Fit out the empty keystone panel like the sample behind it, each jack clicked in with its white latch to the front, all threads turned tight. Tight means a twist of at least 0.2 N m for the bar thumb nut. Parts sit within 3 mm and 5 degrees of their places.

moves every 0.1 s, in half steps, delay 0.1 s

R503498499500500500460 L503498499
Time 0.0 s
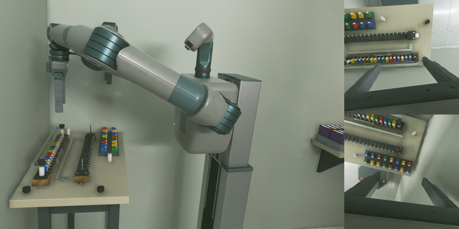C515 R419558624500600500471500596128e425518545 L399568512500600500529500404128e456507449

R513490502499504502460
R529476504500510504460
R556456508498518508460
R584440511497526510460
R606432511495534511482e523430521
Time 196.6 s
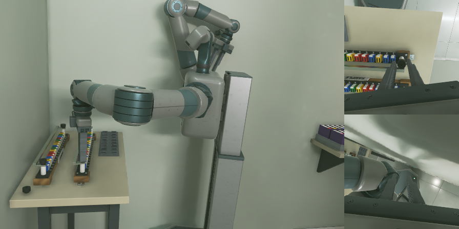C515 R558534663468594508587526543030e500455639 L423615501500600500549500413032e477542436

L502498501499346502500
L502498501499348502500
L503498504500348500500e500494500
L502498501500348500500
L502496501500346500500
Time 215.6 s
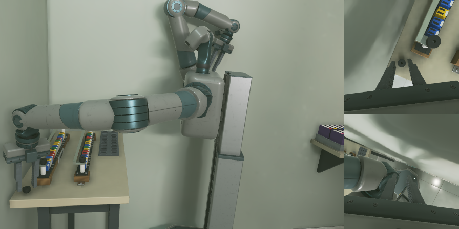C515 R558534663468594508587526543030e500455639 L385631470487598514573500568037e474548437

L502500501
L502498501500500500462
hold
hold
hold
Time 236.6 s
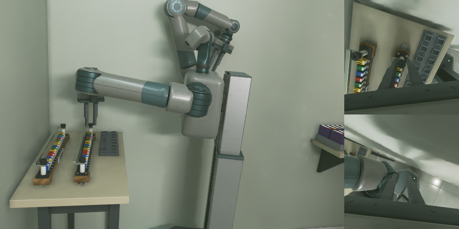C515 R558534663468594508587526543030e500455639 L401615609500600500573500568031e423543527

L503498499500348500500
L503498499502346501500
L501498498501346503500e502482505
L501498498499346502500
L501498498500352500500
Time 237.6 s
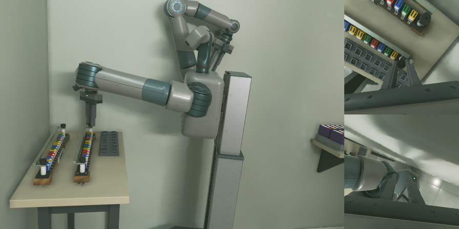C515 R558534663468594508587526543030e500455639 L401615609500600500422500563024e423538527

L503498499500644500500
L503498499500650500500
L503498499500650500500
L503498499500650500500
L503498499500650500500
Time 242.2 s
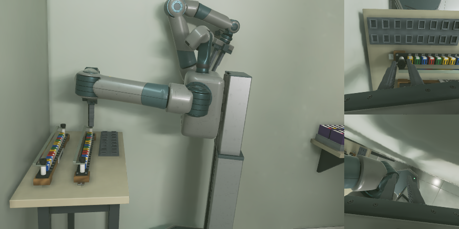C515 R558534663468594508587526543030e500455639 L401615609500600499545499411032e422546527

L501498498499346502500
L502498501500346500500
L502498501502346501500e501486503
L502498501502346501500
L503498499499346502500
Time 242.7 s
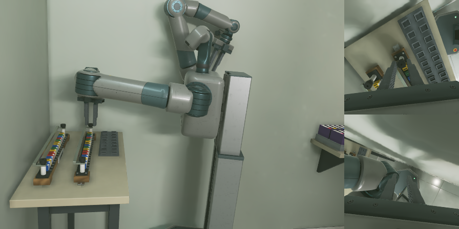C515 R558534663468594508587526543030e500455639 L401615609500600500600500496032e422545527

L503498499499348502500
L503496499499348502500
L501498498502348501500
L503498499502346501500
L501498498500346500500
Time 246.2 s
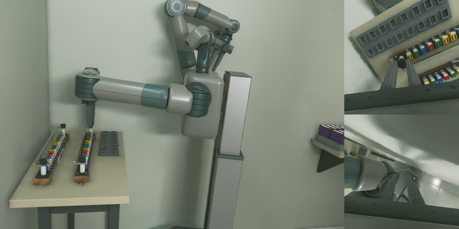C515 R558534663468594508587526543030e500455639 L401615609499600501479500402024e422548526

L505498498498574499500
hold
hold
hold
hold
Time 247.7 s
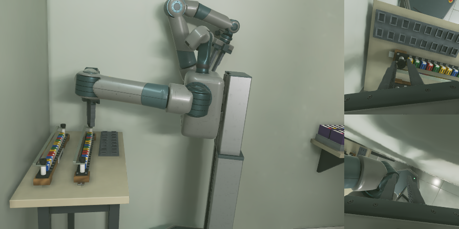C515 R558534663468594508587526543030e500455639 L401615609500600499564499424031e422546527

L501498498501346503500e501484503
L501498498502346501500
L503498499500346500500
L503498499500348500500
L502498501500348500500
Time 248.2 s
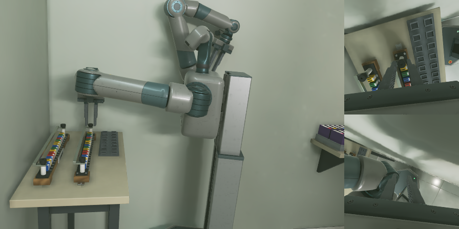C515 R558534663468594508587526543030e500455639 L401615608500600499598500520031e422544527

L502498501501348503500
L503498499501346503500
L503498499499346502500
L501498498500346500500
L503498499500346500500
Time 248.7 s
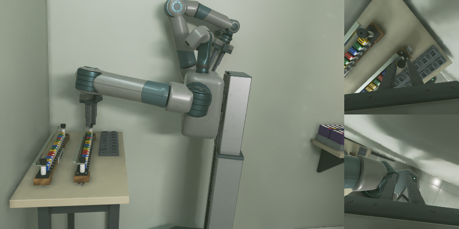C515 R558534663468594508587526543030e500455639 L401615608500600499530501595031e423542527

L503498499502348501500e503482499
L503498499501348503500
L501498498499352502500
L503498499500390500500
L503498499500440500482
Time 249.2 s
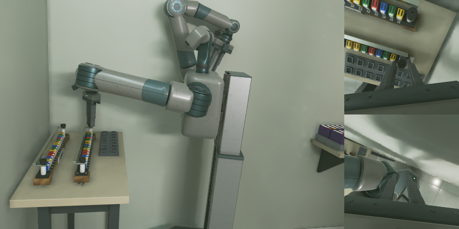C515 R558534663468594508587526543030e500455639 L401615609500600500431500573031e423538527

L501498498500516500500
L501498498500580500500
L504498497500624500500
L503498499500642500500
L503498499498648499500
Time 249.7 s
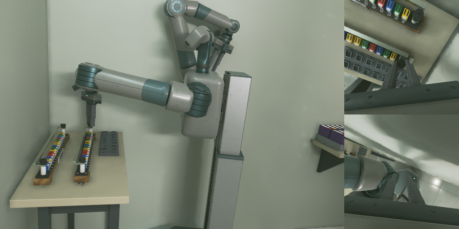C515 R558534663468594508587526543030e500455639 L401615609500600500438500578023e423539527

L503498499498650499500
L503498499498650499500
L503498499498650499500
L503498499500650500500
L503498499500650500500
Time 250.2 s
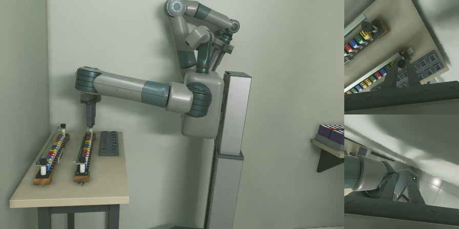C515 R558534663468594508587526543030e500455639 L401615608500600500535500594023e423542527

L503498499500650500500
L503498499500650500500e499506502
L503498499500650500500
L503498499500650500500
L504498500499650497500
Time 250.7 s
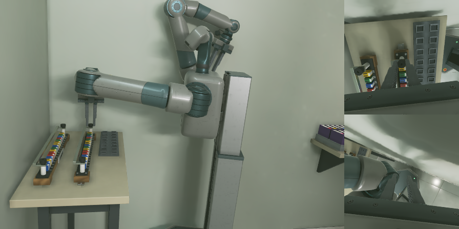C515 R558534663468594508587526543030e500455639 L401615608499600500599501517023e422544526

L504498500498650499500
L504498500498650499500
L504498500498650499500
L504498500499650497500
L504498500499650497500
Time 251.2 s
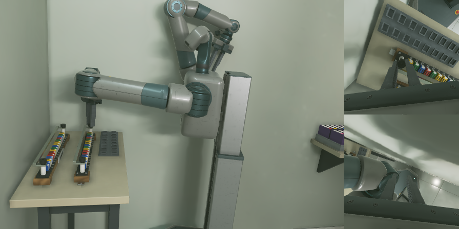C515 R558534663468594508587526543030e500455639 L401615608499600500564500423023e422546526

L504498500499650497500
L504498500498646499500
L504498500498610499500
L504498500498566499500
L505498498500530500500
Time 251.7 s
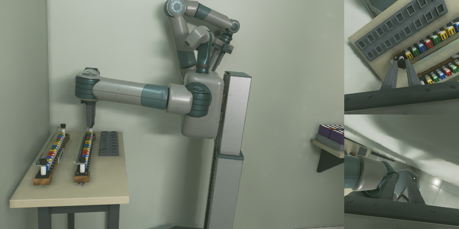C515 R558534663468594508587526543030e500455639 L401615609500600500472500404023e422548526

hold
hold
hold
L503498499498504499515
hold
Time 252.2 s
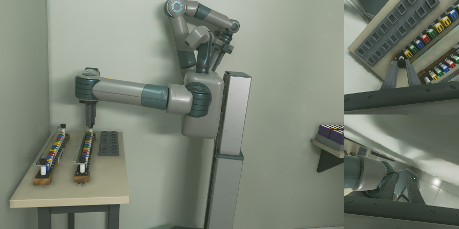C515 R558534663468594508587526543030e500455639 L401615609499600500462500408023e422549526

hold
hold
L503482499
L504448497
L516416490
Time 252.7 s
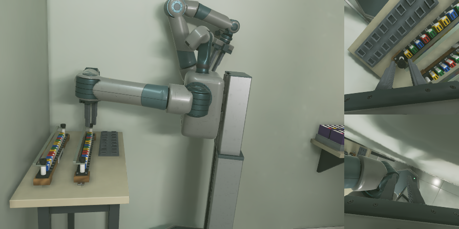C515 R558534663468594508587526543030e500455639 L401615609500600499460499408038e422548527

L540404473e508442466
L566410455e510442449
L587428439e513452430
L599444429e514464424
L603454425501500498500e517470419
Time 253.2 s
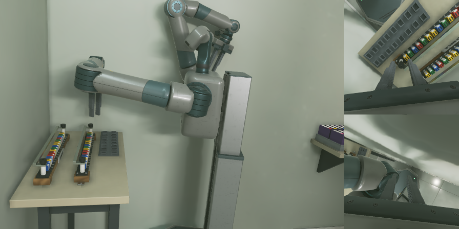C515 R558534663468594508587526543030e500455639 L409599603499600499460499408038e424538520

L604460427
L598464431
L582470445
L552482464
hold
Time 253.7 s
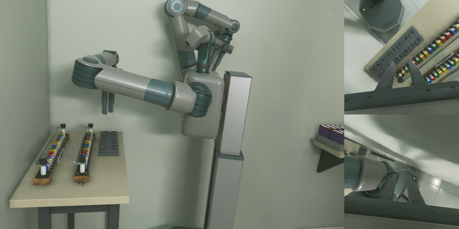C515 R558534663468594508587526543030e500455639 L428591589499600500460500408038e427532505

hold
L504498500
hold
hold
L503498499
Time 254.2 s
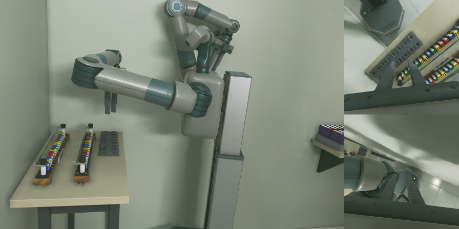C515 R558534663468594508587526543030e500455639 L431590587500600500460500408038e428532503

hold
hold
hold
hold
hold
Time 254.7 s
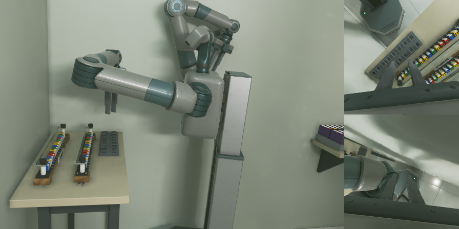C515 R558534663468594508587526543030e500455639 L431590587500600500460500408038e428532503

hold
hold
hold
hold
hold
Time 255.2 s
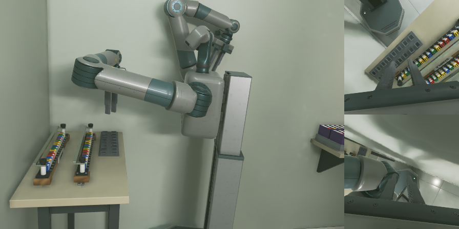C515 R558534663468594508587526543030e500455639 L431590587500600500460500408038e428532503

done
